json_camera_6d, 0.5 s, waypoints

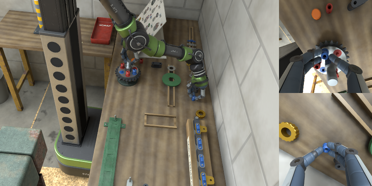R 295 17 1461, -8 69 72, -65 -58 49, 9, tips 0 -14 145, 12 12 147, -12 13 146. L -55 -176 1512, -8 69 72, 83 44 -33, 18, tips 0 18 145, 12 -17 147, -12 -17 147. Base. Camera 1894, 8 -69 -72
{"right": {"position": [0.295, 0.017, 1.461], "rotation": [-0.758, 0.429, -0.492, -0.648, -0.584, 0.489], "gripper": 0.009, "thumb": [0.000, -0.014, 0.145], "index": [0.012, 0.012, 0.147], "middle": [-0.012, 0.013, 0.146]}, "left": {"position": [-0.055, -0.176, 1.512], "rotation": [0.549, -0.572, 0.610, 0.832, 0.443, -0.334], "gripper": 0.018, "thumb": [0.000, 0.018, 0.145], "index": [0.012, -0.017, 0.147], "middle": [-0.012, -0.017, 0.147]}, "base": [0.000, 0.000, 0.000]}

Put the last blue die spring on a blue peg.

{"right": {"position": [0.233, -0.038, 1.432], "rotation": [-0.698, 0.478, -0.533, -0.712, -0.544, 0.444], "gripper": 0.000, "thumb": [0.000, -0.007, 0.142], "index": [0.012, 0.006, 0.144], "middle": [-0.012, 0.008, 0.144]}, "left": {"position": [-0.013, -0.227, 1.543], "rotation": [0.267, -0.682, 0.681, 0.960, 0.245, -0.131], "gripper": 0.019, "thumb": [0.000, 0.019, 0.145], "index": [0.012, -0.017, 0.146], "middle": [-0.012, -0.017, 0.147]}, "base": [0.000, 0.000, 0.000]}
